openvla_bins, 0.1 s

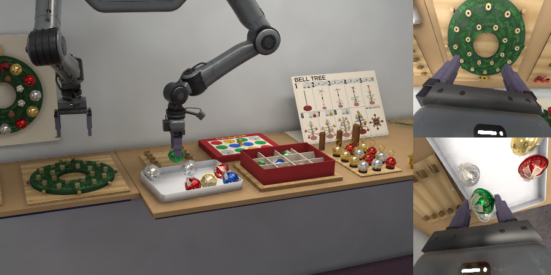R -106 47 2075, 0 95 32, 18 32 -93, 53. L -462 -17 2053, 0 95 32, -98 5 -17, 94. Base. Camera 818, 0 -95 -32

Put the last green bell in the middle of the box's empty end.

143 121 129 128 130 128 115 128 128 128 128 128 128 255 128 128 128
